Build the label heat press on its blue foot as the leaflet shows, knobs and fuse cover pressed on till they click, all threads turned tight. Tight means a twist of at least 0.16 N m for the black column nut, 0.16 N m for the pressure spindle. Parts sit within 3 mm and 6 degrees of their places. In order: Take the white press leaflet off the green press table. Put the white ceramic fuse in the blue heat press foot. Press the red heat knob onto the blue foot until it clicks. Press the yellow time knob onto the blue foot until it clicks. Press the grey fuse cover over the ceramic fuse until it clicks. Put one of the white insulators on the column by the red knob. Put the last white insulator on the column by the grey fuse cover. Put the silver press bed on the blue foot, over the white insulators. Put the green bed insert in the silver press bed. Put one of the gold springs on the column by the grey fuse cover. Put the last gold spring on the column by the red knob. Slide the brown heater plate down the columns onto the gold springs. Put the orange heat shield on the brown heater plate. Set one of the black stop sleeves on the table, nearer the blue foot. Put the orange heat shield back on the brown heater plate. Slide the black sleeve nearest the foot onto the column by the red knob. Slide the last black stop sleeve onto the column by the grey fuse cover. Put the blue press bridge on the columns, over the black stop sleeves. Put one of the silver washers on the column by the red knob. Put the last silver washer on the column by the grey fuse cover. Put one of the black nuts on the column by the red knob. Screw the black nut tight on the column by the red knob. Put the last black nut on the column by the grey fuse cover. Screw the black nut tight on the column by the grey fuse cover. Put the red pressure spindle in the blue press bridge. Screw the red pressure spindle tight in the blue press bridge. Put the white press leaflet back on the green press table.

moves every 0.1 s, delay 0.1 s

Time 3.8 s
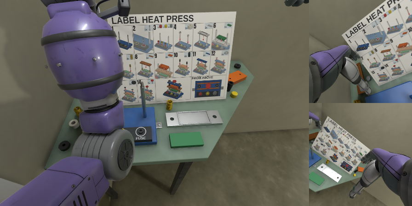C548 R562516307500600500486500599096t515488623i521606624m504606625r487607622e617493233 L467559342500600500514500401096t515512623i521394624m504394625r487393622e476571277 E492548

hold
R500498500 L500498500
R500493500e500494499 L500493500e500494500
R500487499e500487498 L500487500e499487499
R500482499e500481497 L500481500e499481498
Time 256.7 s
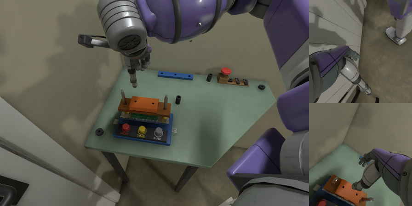C550 R487574339500600501514499599065t515506625i524587626m507587626r490540566e557514328 L451727156522576439551438441096t515512623i521394624m504394625r487393622e464602166 E464550

B490498463
B487498450
B487499448
B489499456
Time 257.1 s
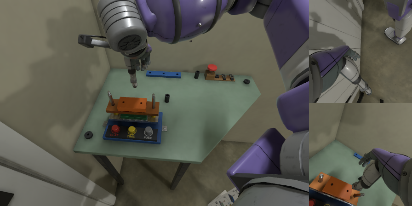C550 R487574339500600501514499599065t515506625i524587626m507587626r490540566e556514328 L450727156522576439551438441096t515512623i521394624m504394625r487393622e464602166 E464550

B493499474
hold
hold
hold
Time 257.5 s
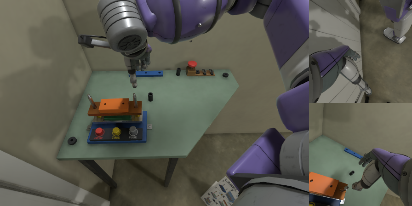C550 R487574339500600501514499599065t515506625i524587626m507587626r490540566e556514328 L450727156522576440551438441096t515512623i521394624m504394625r487393622e464602167 E464550

hold
hold
hold
hold
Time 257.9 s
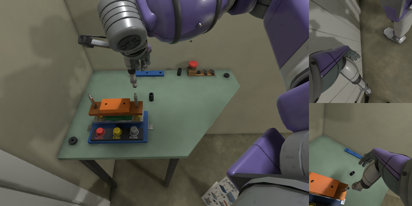C550 R487574339500600501514499599065t515506625i524587626m507587626r490540566e556514328 L450727156522576440551438441096t515512623i521394624m504394625r487393622e464602167 E464550

R503501505500495500500t500502500i500499500m500497500
R506504510500489500500t500508500i500494500m500491500
R510511515500486500500t500511500i500490500m500488500
R512520518500484500500t500511500i500490500m500494500
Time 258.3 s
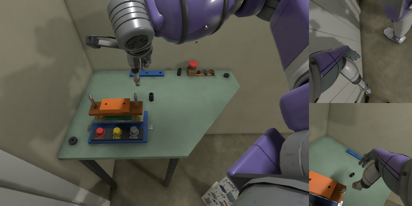C550 R489576343500600501501499600052t515513625i524581626m507579626r490540566e563517327 L450727156522576440551438441096t515512623i521394624m504394625r487393622e464602167 E464550

R513528521499483500500t500503500i500495500m500495500
R513535522499484500500t500503500i500496500
R514540523500484501500i500497499m500497499e523515492
R514541522500483501500t500511498i500492499m499494498r500500498e519513492
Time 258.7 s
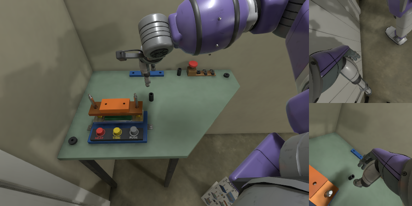C550 R494590352500600500477500597041t515518625i524574626m507574626r490540566e574524324 L451727156522576440551438441096t515512623i521394624m504394625r487393622e464602166 E464550

R513540521500483500500t500502499i500498499m500499499r501500500e517515493
R513539520500484500500t500499500i500501500m500501500r500500501e511514495
R511533518500486501500m500503501r500500501
R509525515500488501500
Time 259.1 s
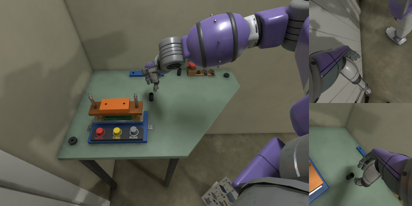C550 R499605359501600500457501590036t515521624i524572625m506572625r490540566e578528322 L451727156522576440551438441096t515512623i521394624m504394625r487393622e464602166 E464550

R505514509501493501500
R502505503
R500501500500500500500
R500500500
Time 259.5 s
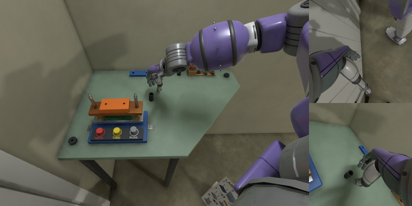C550 R501610363500600500449500586038t515520624i524573625m506573625r490540566e580530321 L451727156522576440551438441096t515512623i521394624m504394625r487393622e464602166 E464550

hold
R499501499
R491505494
R485511490
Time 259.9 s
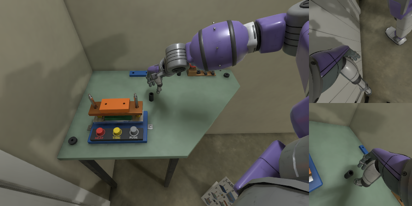C550 R501610362500600500449500586038t515520624i524573625m506573625r490540566e579530322 L450727156522576440551438441096t515512623i521394624m504394625r487393622e464602166 E464550

R488515492
R496515498
R500515500
R500514500
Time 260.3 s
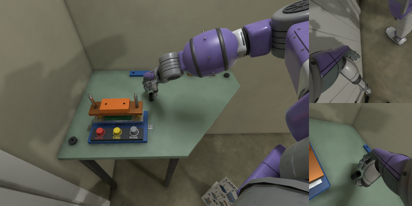C550 R497617360500600500449500586038t515520624i524573625m506573625r490540566e575533324 L450727156522576440551438441096t515512623i521394624m504394625r487393622e464602166 E464550

R500509500
hold
R500500500
hold
hold
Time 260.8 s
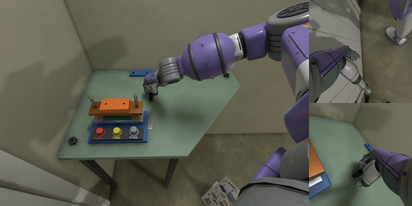C550 R497619360500600500449500586038t515520624i524573625m506573625r490540566e574534324 L451727156522576440551438441096t515512623i521394624m504394625r487393622e464602166 E464550

hold
hold
R499500500
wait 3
Rt500506500i500495500m500494500
Rt500512500i500490500m500489500
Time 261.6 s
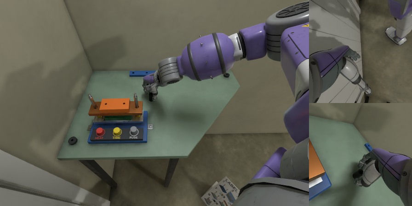C550 R496619360500600500449500586038t515520624i524573625m506573625r490540566e574534324 L451727156522576440551438441096t515512623i521394624m504394625r487393622e464602166 E464550

Rt500509500i500492500m500492500
Rt500506499i500498500m500498499r500500499
Rt499500500i500499500m500498500r500499500
Rt500501500m500498500r500499500
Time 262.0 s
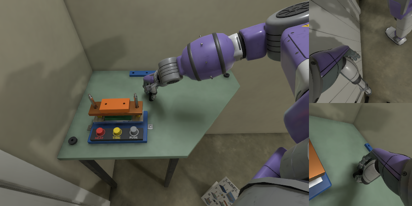C550 R496619360500600500449500586020t515531624i524565625m506565625r490540566e574534324 L451727156522576440551438441096t515512623i521394624m504394625r487393622e464602166 E464550

Rt500508498i499495499m500494499r500500499
Rt502516495i499491498m500491497r500500497
Rt501515495
Rm500491496r500500497
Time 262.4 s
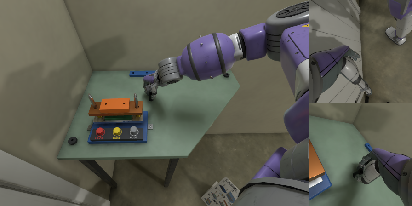C550 R496619360500600500449500586014t516533623i523561625m506562625r490540564e574534324 L451727156522576440551438441096t515512623i521394624m504394625r487393622e464602166 E464550

Rt500510497i499495499m499493497r500500497
hold
Rr500500497
Rm500493497
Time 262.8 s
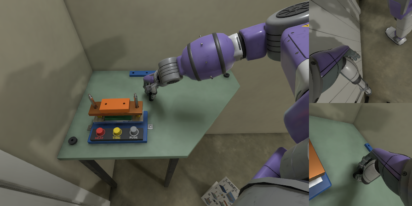C550 R496619360500600500449500586014t515533624i523561625m506562625r490540561e574534324 L451727156522576440551438441096t515512623i521394624m504394625r487393622e464602166 E464550

Rr500501497
R499496500
R498488499500499500500
R493478495500498500500t500510497i499496498r500501499e501489500
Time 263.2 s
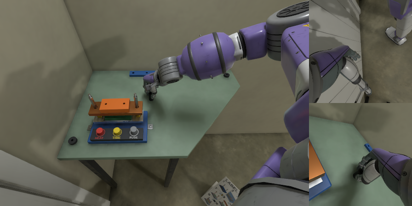C550 R496618360500600500449500586014t515533624i523561625m506562625r490541557e574534324 L451727156522576440551438441096t515512623i521394624m504394625r487393622e464602166 E464550

R485469490500497500500e496485502
R477464486500496500500m500494498r500501499
R472461482500495500500r500501499
R468458480500495500500i500495499m500493498r500501499
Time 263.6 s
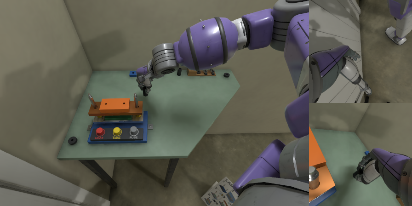C550 R489605355500600500445500583014t515533624i523561625m506562625r490542556e573529325 L451727156522576440551438441096t515512623i521394624m504394625r487393622e464602166 E464550

R467459479500495499500
R467462479500496500500m500493497e476479506
R465462478500495500500
R464465477499495500500
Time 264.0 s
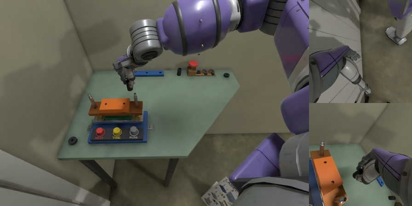C550 R475588346500600501439499579014t515533624i524561625m506562625r490543556e565522327 L450727156522576440551438441096t515512623i521394624m504394625r487393622e464602166 E464550

R462467476499495500500t500509498i499496499
R460471475500495500500m500494498e463481502
R458476474500494500500t500510497e459481500
R461486475500494500500t500510497i499497499m500495498
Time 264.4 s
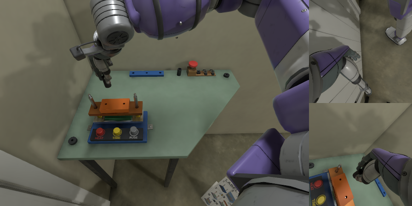C550 R456573334500600500432500574014t515532624i524561625m506562625r490543556e547511329 L451727156522576440551438441096t515512623i521394624m504394625r487393622e464602166 E464550

R468498480500495500500t500508498i499498499
R478504486500496500500t500506498m500496498
R491504494t500505498i500498499
hold
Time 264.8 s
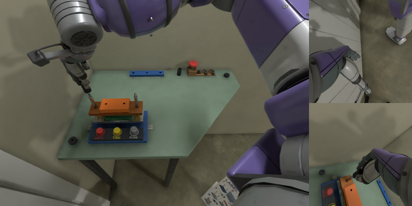C550 R447573328501600500428500570015t515532624i523561625m506562625r490543556e537511329 L451727156522576439551438441096t515512623i521394624m504394625r487393622e464602166 E464550

R500500500t501509498i500497499m500495498
Rt501511497i499496499m500494498
R500501500500500501500t501512497
R501504499i499495499m499493497
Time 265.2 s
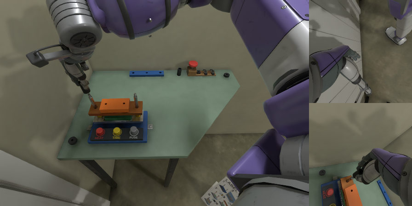C550 R446573328500600500428500570014t515532624i524561625m507562625r490543556e537511329 L451727156522576440551438441096t515512623i521394624m504394625r487393622e464602166 E464550

R502508499500500501500m499492497
R501510500
R500512500t501510497m500493497
R500512500t501509498i499496499m500494498
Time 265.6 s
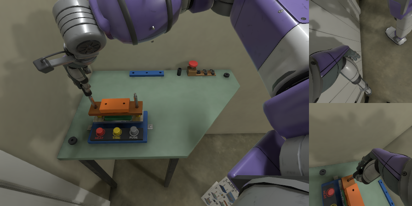C550 R447577328499600500428499570014t515532624i523561625m506561625r490543556e537514329 L451727156522576440551438441096t515512623i521394624m504394625r487393622e464602166 E464550

R500512500t500508498i499497499m500495498
R500512500e497503500
R500518500t500507498i500498499m500496498
R500529500t500506498
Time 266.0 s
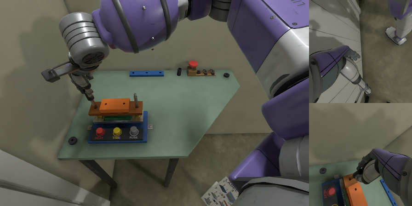C550 R446582328499600500428499570014t515532624i523561625m506562625r490543556e536516330 L450727156522576440551438441096t515512623i521394624m504394625r487393622e464602166 E464550

R500533500r500500501
R500523500
R500511500t501510497i499497499m500495498
Rt501512497i499496499m500494498
